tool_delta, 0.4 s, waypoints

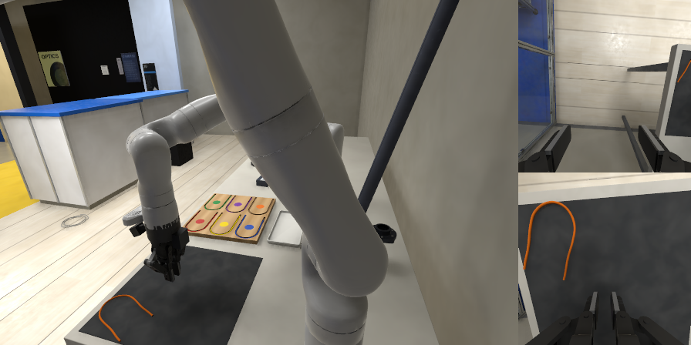R -230 449 519, 0 100 0, 36 0 93, 16. L -330 296 124, 0 100 0, 21 0 98, 85. Camera 524, -1 36 93, 100 4 0

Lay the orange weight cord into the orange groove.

R500421516500500529501 L500500500500500500500
